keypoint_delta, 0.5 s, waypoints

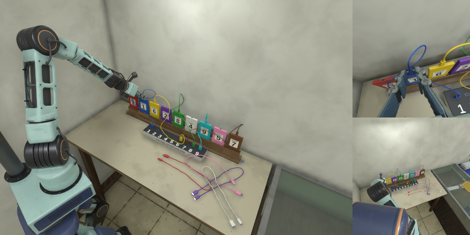R -190 679 1050, 36 72 59, 85 0 -52, 23. Base. Camera 865, 2 62 78, 100 -3 0

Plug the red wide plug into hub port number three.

R494488490497500501504500496 B500500500
